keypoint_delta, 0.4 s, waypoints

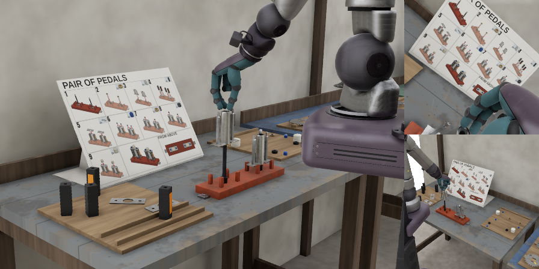R 61 238 1281, -1 100 2, -76 -2 64, 7, tips 15 36 125, 24 58 125, 6 57 125, -10 40 66, -21 39 59. Base. Camera 1261, 0 24 97, 100 -1 0

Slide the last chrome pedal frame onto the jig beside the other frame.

R503501499497502500490500505t500500500i500500500m500500500r500500499l500500501 B500500500
